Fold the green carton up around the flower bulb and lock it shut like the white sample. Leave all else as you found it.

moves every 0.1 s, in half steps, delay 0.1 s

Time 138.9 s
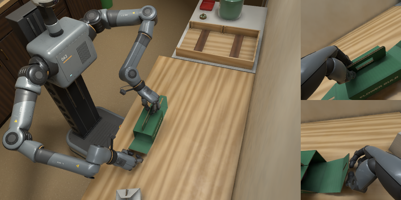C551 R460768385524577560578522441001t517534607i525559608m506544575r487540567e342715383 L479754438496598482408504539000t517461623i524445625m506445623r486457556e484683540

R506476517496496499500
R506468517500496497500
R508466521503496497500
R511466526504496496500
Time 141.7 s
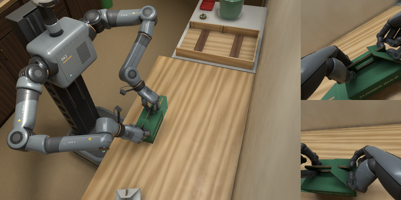C551 R470752410525575562582517446001t517534607i525559608m506544575r487540567e350712381 L479754438496598482408504539000t517461623i524445625m506445622r486457556e484683540

R505492515496500502500
R506492514
R505492513t500498502
R505494513499498501500
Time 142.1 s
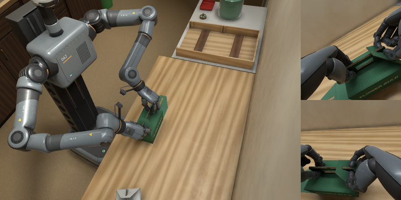C551 R471750413525576560582517445001t517534607i525559609m506544575r487540567e352711380 L479754438496598482408504539000t517461623i524445625m506445622r486457556e484683540

R503496508i500501501
hold
hold
R499504499502506504500
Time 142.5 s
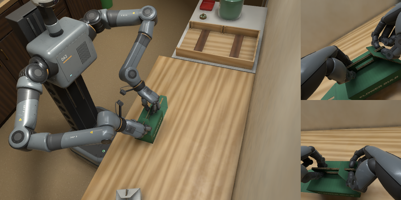C551 R472749414524576560582517446001t517534608i525560609m506544575r487540567e353711380 L479754438496598482408504539000t517461623i524445625m506445622r486457556e484683540

R497504494502510507500
R495506493503510508500
R495504493503510508500t500498501
Ri500499499
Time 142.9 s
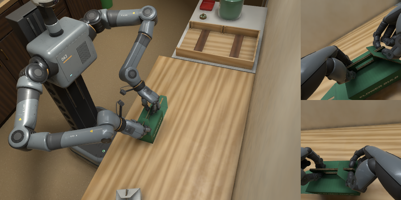C551 R471749413524576560578521442002t518533608i525560610m506544575r487540567e353710380 L479754438496598482408504539000t517461623i524445625m506445622r486457556e484683540

R500500497499502501500t500499500
R501500499t500501499
hold
Rt500504499i500497500 Lt501493498i500504499
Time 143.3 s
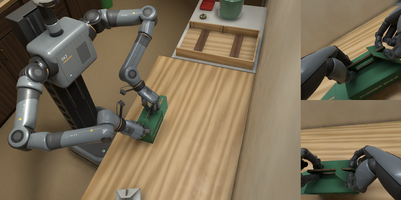C551 R471750412524577560576523440003t518532608i525559609m506544575r487540567e353709380 L479754438496598482408504539000t517461623i524445625m506445622r486457556e484683540

Rt500505499i500495500 Lt500498499i500502499m500501499
L500502500t500501500i500499500m500499500
Rt500503500i500495500 Lt500501500i500499500
Rt500503500i500501500 L499500501t500502500i500498500m500498500
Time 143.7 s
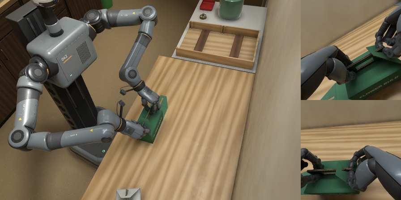C551 R471750412524577559576523440000t518536607i525555609m506544575r487540567e353709380 L479754438496598482408503539001t517462623i524445625m506445622r486457556e484683540

Rt499503500i500501500 L499498501t500502500i500497500m500497501
Rt500502498i500496498m500500499r500500499 L500496500t500506500i501492500m500493501r500501502
Rt501505497i499492496m500500497r500500497 L502490504t500511500i501488500m500485502r500501505
Rt501503498i500494497 L503482508t500511500i501489500r500501505
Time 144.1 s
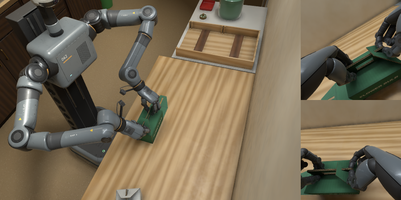C551 R471750412524577560576523440000t517538607i525554609m506544574r487541566e353709380 L479753438496598483408503539012t516467623i525438625m506439623r487458557e484683540

Rt501504498m500500497r500500497 L505466515t500508500m500493501r500501505e498472517
Rm500500497r500500497 L508454524m500499500r500501505
Rm500500497r500500497 L510458534r500501504
Rm500500497r500500497 L513468536r500501503
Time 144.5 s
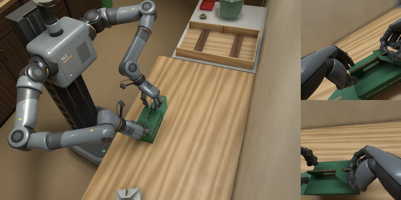C551 R471750412524577560576523439000t517538607i525554609m506544570r487541562e353709380 L481746442496598483408503539031t516476623i526430625m506429624r487459564e484678545

L510482525
Rm500500497r500500497
hold
Rm500500497r500501498
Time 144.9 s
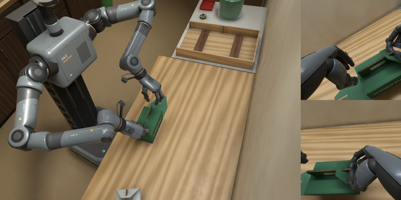C551 R471750412524577559576523439000t517538607i525554609m506544567r487541559e353709380 L482743446496598482408503539031t516477623i526429625m506429624r487460566e483676551

hold
Lt500504501i500495501m500504498
Rm500501499r500501499 Lt500515502i501483502m500516487
Lt500527501i502475501m500525470
Lt501530498i503473498m500521462
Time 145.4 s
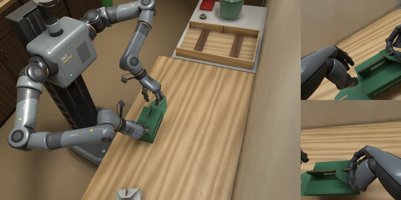C551 R471750412524577559576523439000t517538607i525554609m506544564r487542558e353709380 L482743446496598483408503539034t516479624i526426626m506432623r487460566e483676551

L500498500t501521496i502482497m500509471
Lm500502482
hold
Lm500500495
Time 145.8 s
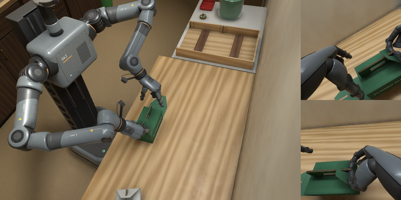C551 R471750412524577559576523439000t517538607i525554609m506545564r486542557e353709380 L482742446496598483408503539069t517511622i529396624m506456580r487460566e483676551

hold
hold
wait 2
L503502511500498500500t500489502i500504501
L508502524500496503500t500484501i499510500
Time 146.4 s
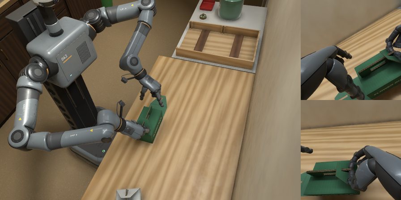C551 R471750412524577559576523439000t517538607i525554609m506545564r486542557e353709380 L482742446496598483408503539070t517513622i529396624m506456575r487460566e483676551

L513504531500494503500t500484496i499510500
L513506533499494501500t500488491i499508498
L513510533497494503500t500488485i499509492
L513510533497496503500t500488488i499512485e490496532
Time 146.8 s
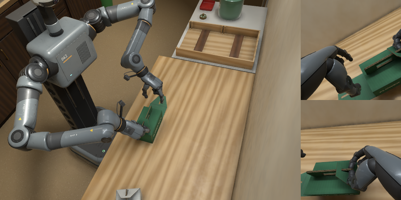C551 R471750412524577559576523440000t517538607i525554609m506545564r486542557e353709380 L484743452495598482406502535045t517494619i528409625m506456575r487460566e482676557

L513512533499496501500t500489493i499511486
L511512535499496501500t500490498i499510492
L511514535499494504500t500488500i499510498
L513514533t500490500i499511499
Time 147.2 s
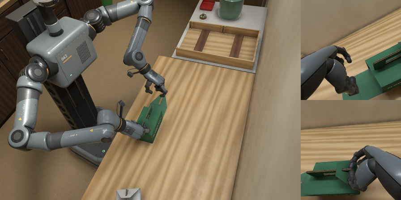C551 R471750412524577560576523440000t517538607i525554609m506545564r486542557e353709380 L487746459494598480405501532023t517479608i527424609m506456575r487460566e480676564

L514514532499496501500i499512500
L511516532499494501500i500505500
L511518532497494503500t500497500i500505500
L511518532497496503500t500506499i500502499
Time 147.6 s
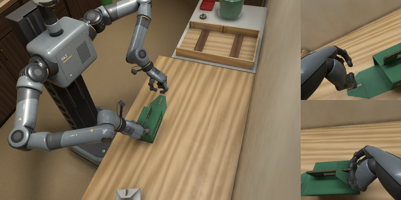C551 R471750412524577560576523440000t517538607i525554609m506545564r486542557e353709380 L490749466493598479404499528006t517469608i525437609m506456575r487460566e477676571

L511520532499496501500t500502498i499507497m500500498r500500499
L513520531499494501500t500499500i500502500m500500501r500500501
L513520531499494504500t500497501i500500501m500500501r500500501
L511520529499496504500t500497501m500500501
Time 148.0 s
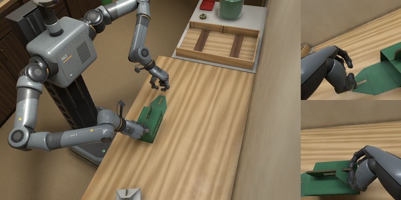C551 R471750412524577560576523440000t517538607i525554609m506545564r486542557e353709380 L493753473492597477403498525005t518471607i525442607m506456574r487460566e475677577

L511522529499496501500t500499500i500501500e489496515
L510524528499494501500t501495497i500505497m500500497r500500498
R499504499503500500500 L510524528499494501500t500498500i500499500m500500499r500500499
R499508499 L510526528497496503500i500498501m500500501
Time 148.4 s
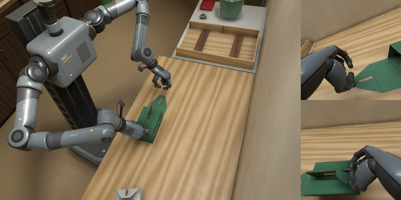C551 R471750412524577559576523440000t517538607i525554609m506545564r486542557e353709380 L495758479491597476402496521001t518467607i525443608m506456574r487460567e472677581

R497508497503500500500i499494497 L510528525497496503500r500500501
R497508494504500498500t501506498 L509530522499494501500m500500501
R497506492507500498500t501507497i499493496 L508530518499494501500
R495506490507500498500t501508496i499492495 L508532515499496504500
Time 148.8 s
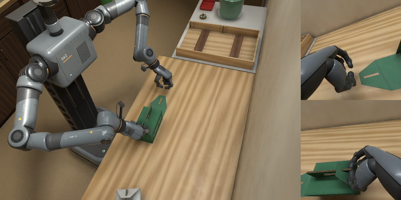C551 R471750412525575562577524440000t517538607i524553608m506545564r486542557e352710380 L497764485490596474402495517001t518466608i525441609m506456575r487460567e471679584

R495506493506500500500t502510495i499491494 L505536510499496504500
R497506494506500500500t502511495i499490494 L503536506499494501500
R495506493507500498500 L500528503499494501500
R495506493 L500520500499496501500
